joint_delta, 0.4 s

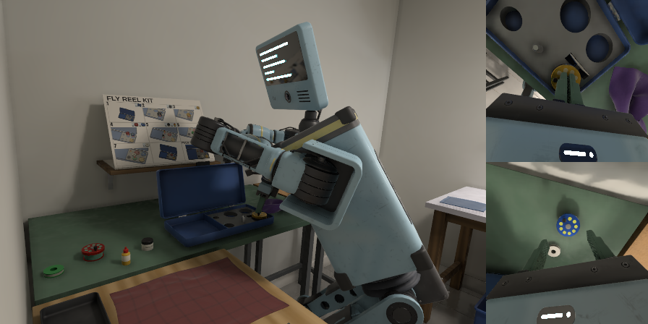R joints 130 54 -96 84 -85 92 -145, 573 -376 99, -1 -1 -100, -9 -100 1, 73. L joints 138 -4 -102 123 84 -81 132, 310 -53 53, 27 2 -96, 8 -100 1, 3. Torso joints 336. Base. Camera -17 959 432, 36 -91 -18, -92 -38 5

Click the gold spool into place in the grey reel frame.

R503500501502500502501500 L504509508504513497490504 T499 B500500500
